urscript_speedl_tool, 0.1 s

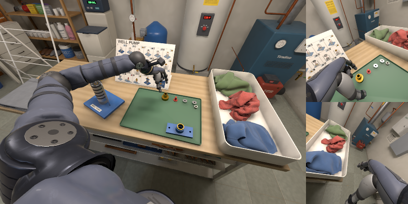R 537 311 107, 0 100 0, 59 0 81, 96, tips 15 -12 123, 21 106 124, 4 106 125, -13 107 122, -28 104 102. L 58 426 521, 32 93 -18, -47 0 -88, 45, tips 15 -5 124, 15 -88 126, 7 -43 74, -10 -40 66, -21 -39 60. Base. Head 36 47. Camera 585, 0 73 68, 100 0 0

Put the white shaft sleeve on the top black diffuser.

speedl(in_tool([0.000, 0.000, 0.000, 0.00, 0.00, 0.00]), a=5) # right
rq_move(0) # right
set_thumb([0.000, 0.000, 0.000]) # right
set_index([0.000, 0.000, 0.000]) # right
set_middle([0.000, 0.000, 0.000]) # right
set_ring([0.000, 0.000, 0.000]) # right
set_little([0.000, 0.000, 0.000]) # right
speedl(in_tool([0.118, -0.097, 0.166, -0.24, 0.02, 0.49]), a=5) # left
rq_move(135) # left
set_thumb([0.000, 0.000, 0.000]) # left
set_index([0.000, 0.000, 0.000]) # left
set_middle([0.000, 0.000, 0.000]) # left
set_ring([0.000, 0.000, 0.000]) # left
set_little([0.000, 0.000, 0.000]) # left
set_base([0.000, 0.000, 0.00])
set_head([0.00, 0.00])
